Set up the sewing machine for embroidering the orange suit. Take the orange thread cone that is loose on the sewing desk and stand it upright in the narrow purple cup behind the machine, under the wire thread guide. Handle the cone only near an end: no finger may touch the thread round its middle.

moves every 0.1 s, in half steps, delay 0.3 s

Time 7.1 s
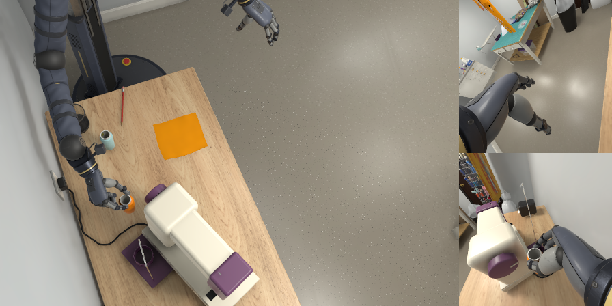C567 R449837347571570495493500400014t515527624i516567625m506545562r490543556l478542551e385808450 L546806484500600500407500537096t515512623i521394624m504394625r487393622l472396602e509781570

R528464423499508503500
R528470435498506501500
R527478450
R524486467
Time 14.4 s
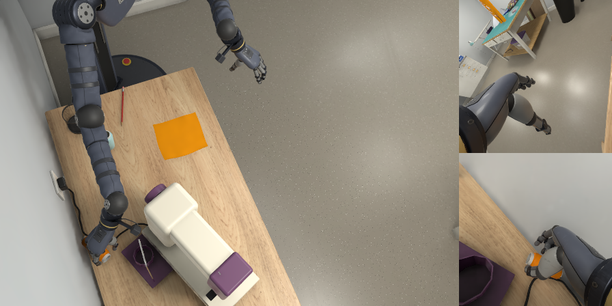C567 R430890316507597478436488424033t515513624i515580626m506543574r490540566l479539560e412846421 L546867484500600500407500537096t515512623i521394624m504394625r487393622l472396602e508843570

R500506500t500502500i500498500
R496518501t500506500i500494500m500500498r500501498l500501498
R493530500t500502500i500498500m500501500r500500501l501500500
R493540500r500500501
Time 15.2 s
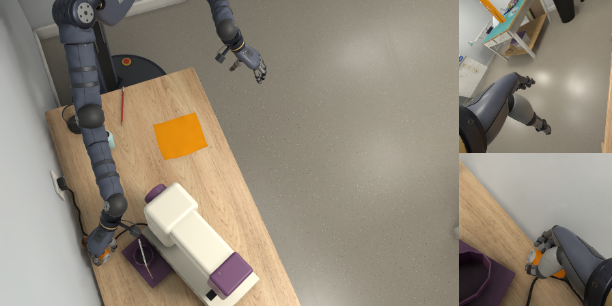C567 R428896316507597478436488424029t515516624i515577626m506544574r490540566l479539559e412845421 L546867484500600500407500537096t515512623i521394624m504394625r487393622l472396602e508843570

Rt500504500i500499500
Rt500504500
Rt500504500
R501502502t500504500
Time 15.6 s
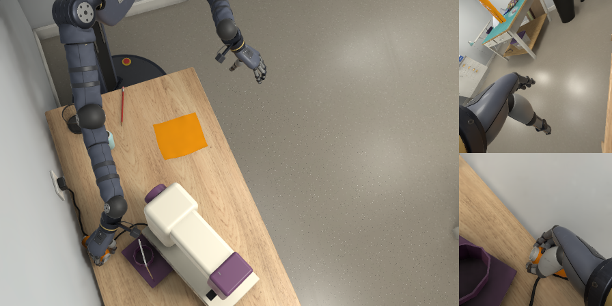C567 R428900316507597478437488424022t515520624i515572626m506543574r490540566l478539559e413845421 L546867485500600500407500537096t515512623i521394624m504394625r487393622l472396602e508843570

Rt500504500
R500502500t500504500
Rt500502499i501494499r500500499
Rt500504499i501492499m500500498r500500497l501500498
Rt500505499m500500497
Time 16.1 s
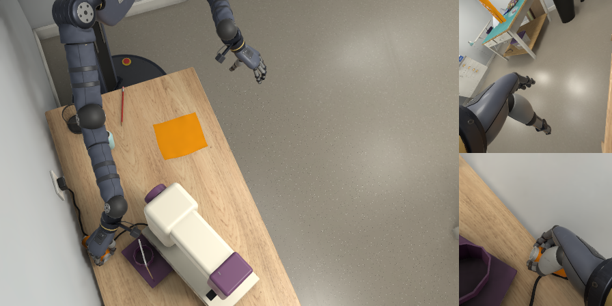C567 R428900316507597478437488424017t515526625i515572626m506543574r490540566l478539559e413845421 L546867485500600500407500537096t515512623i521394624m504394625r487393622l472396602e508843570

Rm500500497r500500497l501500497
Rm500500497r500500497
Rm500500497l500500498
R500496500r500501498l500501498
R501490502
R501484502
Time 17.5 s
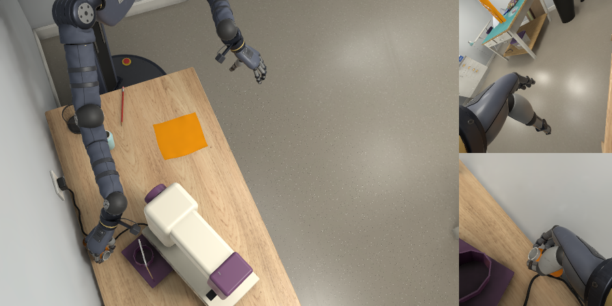C567 R429892317507597478437488424015t515526625i515570626m507543568r490541561l479540555e411847422 L546867484500600500407500537096t515512623i521394624m504394625r487393622l472396602e508843570

R502472503
R501480502t502505499i500495499m500501499r500501499
R501486502
hold
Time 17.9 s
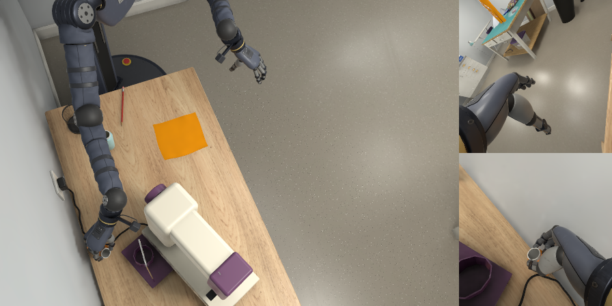C567 R430884317507597478437488424015t515526625i515570626m507543568r490541561l479540555e410847422 L546867484500600500407500537096t515512623i521394624m504394625r487393622l472396602e508843570

hold
hold
R501496502t500507498i501494498
R501490502t500513497i502488497l500500499
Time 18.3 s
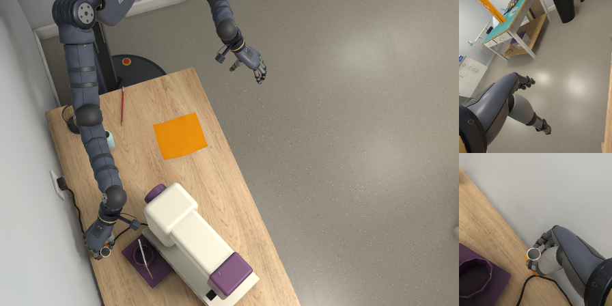C567 R430881318507597478437488424016t516526625i515570626m507544567r490542560l479540555e410847422 L546867484500600500407500537096t515512623i521394624m504394625r487393622l472396602e508843570

R504482502t500517495i502483496m500500498r500501498l500501498
R506476501502500499500t500517495i502483496m500500497
R508468502500494493500r500501497l500501498
R509462503496486483500i503483495m500500498
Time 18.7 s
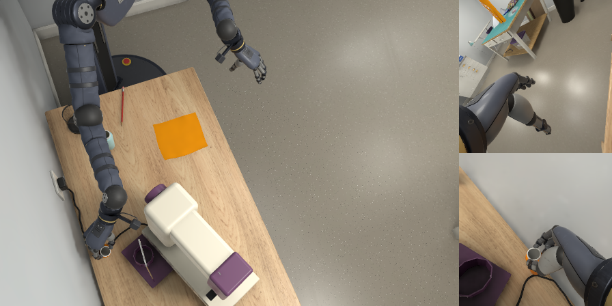C567 R430880318507597478437488424015t516527624i515569625m507544567r490542560l479540554e410847422 L546867484500600500407500537096t515512623i521394624m504394625r487393622l472396602e508843570

R512462504493480478500l500500498
R515460504493480476500
R519460504493480476500
R523462502493478476500
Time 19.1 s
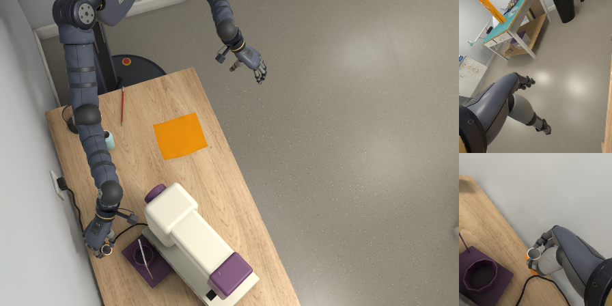C567 R433873318517596478441491420013t516529624i515569626m507544564r490543557l478542552e409847422 L546868484500600500407500537096t515512623i521394624m504394625r487393622l472396602e508843570

R527466501493478476500
R532470500492478474500
R536480500492478474500
R539488498493478476500
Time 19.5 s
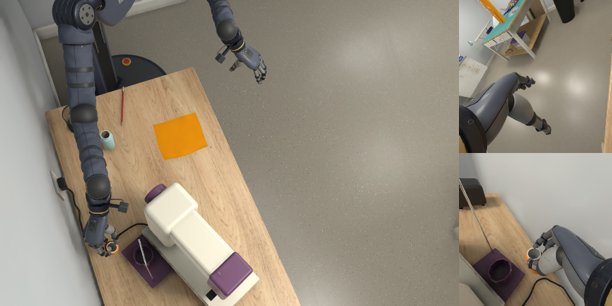C567 R438864319538590477454496411013t516529624i516569625m507544564r490543556l478541551e406850424 L546867484500600500407500537096t515512623i521394624m504394625r487393622l472396602e508843570

R542494498493480476500
R542498498493480476500
R539502498495486482500
R537502497497492488500
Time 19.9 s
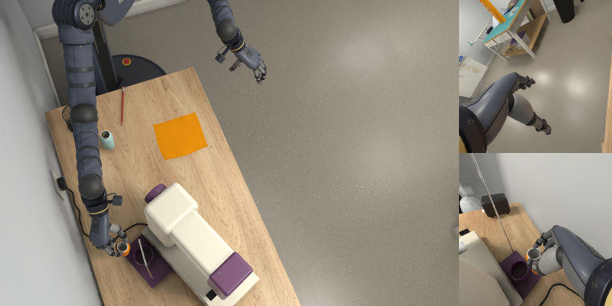C567 R447860318557580480469499405013t515529624i516569625m507544564r490543556l478541551e406850424 L546867484500600500407500537096t515512623i521394624m504394625r487393622l472396602e508843570

R532502498
R526500499
R517500500
R508500502
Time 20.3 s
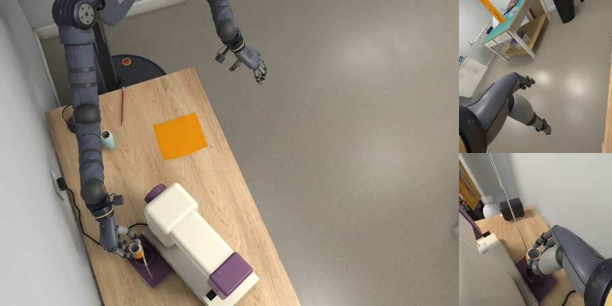C567 R456860318568571484478499403013t515529624i516569625m507544564r490543556l478541551e408850425 L546867484500600500407500537096t515512623i521394624m504394625r487393622l472396602e508843570

R504500502t502515496i501483495m500501499r499501499
hold
hold
R500498500
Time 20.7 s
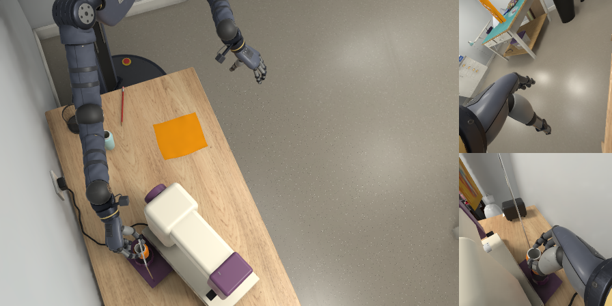C567 R459860318568571483478499403013t515529624i516569625m507544564r490543556l478541551e411850424 L546867484500600500407500537096t515512623i521394624m504394625r487393622l472396602e508843570

R500500500
R500510500
R500524500
R500534500
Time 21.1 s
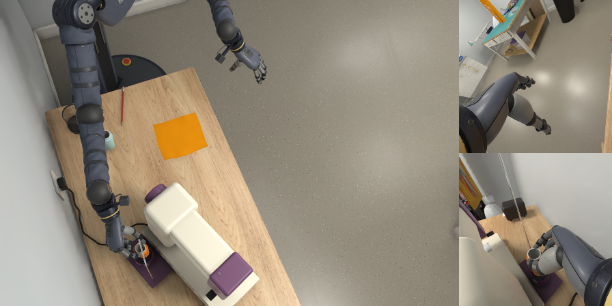C567 R460861318568571483478499403013t516528624i515568625m507545563r490543556l478541551e411850424 L546867484500600500407500537096t515512623i521394624m504394625r487393622l472396602e508843570

R500538500
R500540500
R500538500
R500532500
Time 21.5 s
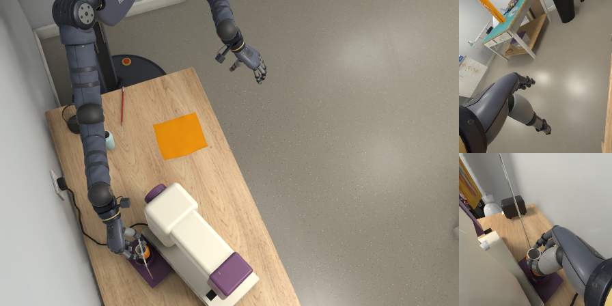C567 R460866317568571483478499403013t516528624i515568625m507545563r490543556l478541551e411851425 L546867484500600500407500537096t515512623i521394624m504394625r487393622l472396602e508843570

R501524502
R501516502
R500508500
R498506501
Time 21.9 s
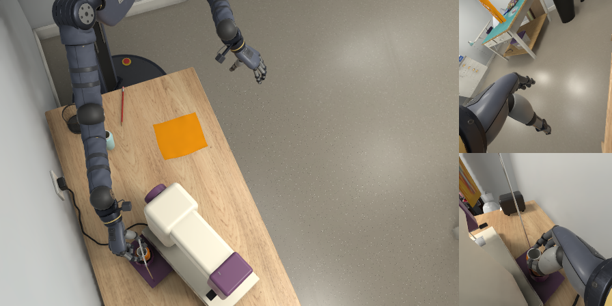C567 R460874317568571484478499403013t516528624i515568625m507545563r490543556l478541551e411852426 L546867484500600500407500537096t515512623i521394624m504394625r487393622l472396602e508843570

hold
hold
R500500500500500500500t499516495
hold
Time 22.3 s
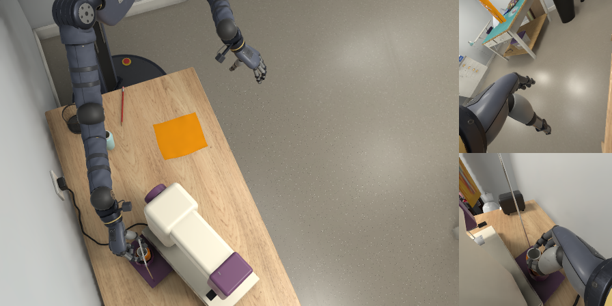C567 R460876317568571483478498403013t517528624i515568625m507545563r490543556l478541551e411852426 L546867485500600500407500537096t515512623i521394624m504394625r487393622l472396602e508843570

hold
hold
hold
R500500500
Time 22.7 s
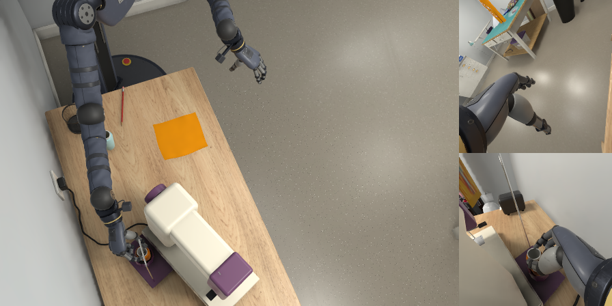C567 R460875317568571483478498403013t517528624i515568625m507545563r490543556l478541551e411852427 L546867485500600500407500537096t515512623i521394624m504394625r487393622l472396602e508843570

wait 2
Rt499515496i503484496
Rt499507498i501492498
Rt500499500i500501500
Rt500498500i499502500
Rt500497500i500503500
Rt500497500i500503500
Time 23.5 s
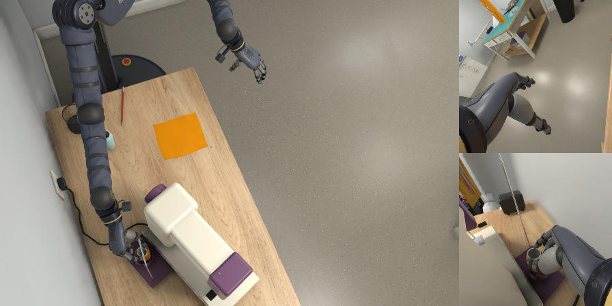C567 R460875317568571483478498403013t516528624i515568625m507545563r490543556l478541551e411852427 L546867485500600500407500537096t515512623i521394624m504394625r487393622l472396602e508843570

Rt499493500i500505500m500499503r500498502l500499502
Rt499492500m500498507r500499503l500499503
Rt498492500i500502500m500498507r500498507l501498506
Rt499497500i501500500m500499507r500500505l501498505
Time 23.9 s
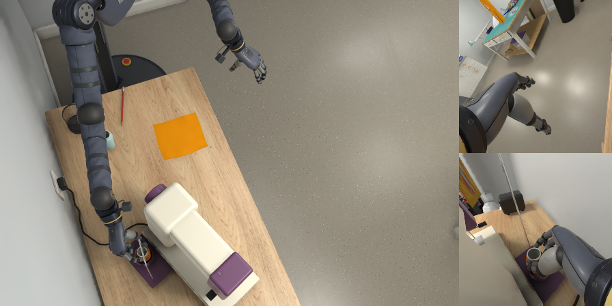C567 R460876317568571483478498403019t517524624i514572625m507545563r490543556l478541551e411852427 L546867484500600500407500537096t515512623i521394624m504394625r487393622l472396602e508843570

Ri501500500m500500505r500499503l501500502
R500496500t500493500i501509500r500500502l500500502
R500490500t500489500i500512500m500500502r500500502
R500478500r500500502l501499502
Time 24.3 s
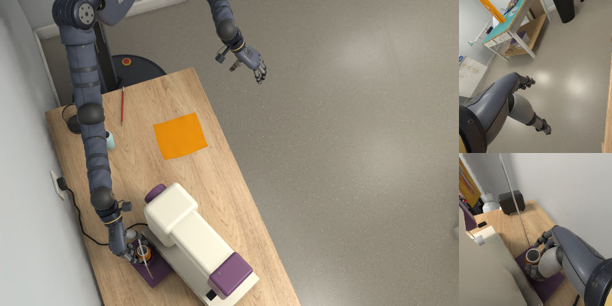C567 R460876317568571483478498403027t515517624i515575625m507543571r490541562l478539556e411852427 L546867484500600500407500537096t515512623i521394624m504394625r487393622l472396602e508843570

R500462500r500500502l501500502
R498446501
R492436503r500499501
R480428506r500499501
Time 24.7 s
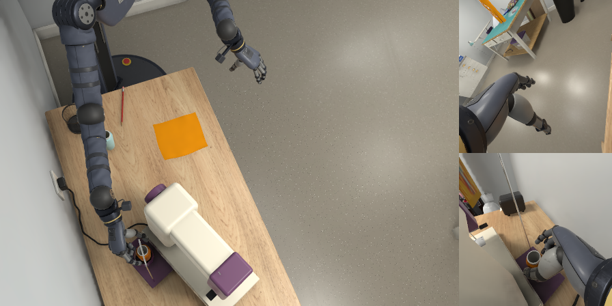C567 R460872317568571483478498403042t515507624i515587625m507543574r490541564l479539558e411852426 L546867484500600500407500537096t515512623i521394624m504394625r487393622l472396602e508843570

R468424510
R462432511
R465440512
R469450511
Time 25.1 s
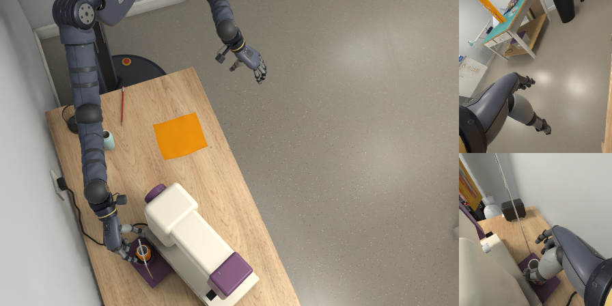C567 R457858318568571483477498403044t515506624i515587625m507543574r490540566l479539559e410850425 L546868484500600500407500537096t515512623i521394624m504394625r487393622l472396602e508843570

R476462507
R485478503
R494490502
hold
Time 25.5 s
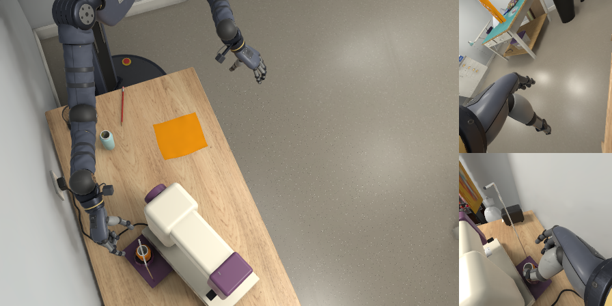C567 R449846321568571483477498403044t515506624i515587625m507543574r490540566l479539559e406849423 L546867484500600500407500537096t515512623i521394624m504394625r487393622l472396602e508843570

hold
hold
hold
hold
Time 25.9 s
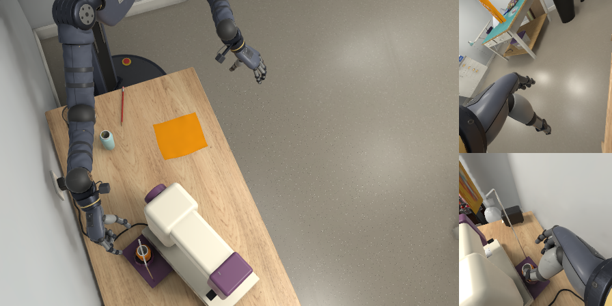C567 R448844321568571483478498403044t515506624i515587625m507543574r490540566l479539559e405848423 L546867484500600500407500537096t515512623i521394624m504394625r487393622l472396602e508843570

hold
hold
hold
hold
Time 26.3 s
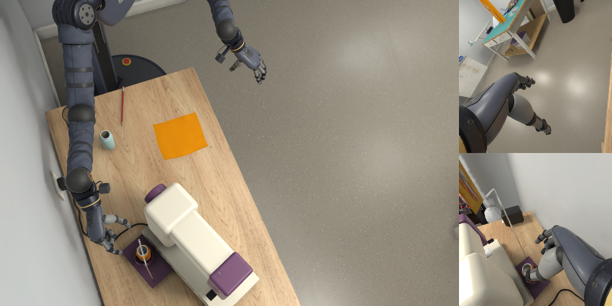C567 R448844321568571483478498403044t515506624i515587625m507543574r490540566l479539559e405848423 L546867484500600500407500537096t515512623i521394624m504394625r487393622l472396602e508843570

hold
hold
hold
hold
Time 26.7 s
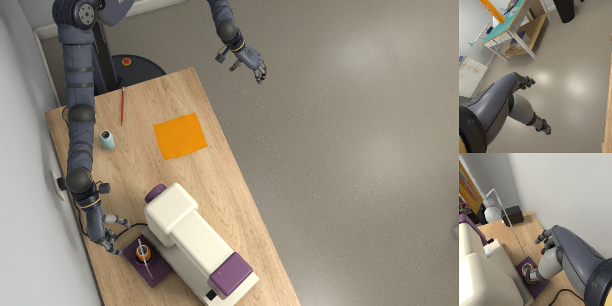C567 R448844321568571483478498403044t515506624i515587625m507543574r490540566l479539559e405848423 L546867484500600500407500537096t515512623i521394624m504394625r487393622l472396602e508843570

done
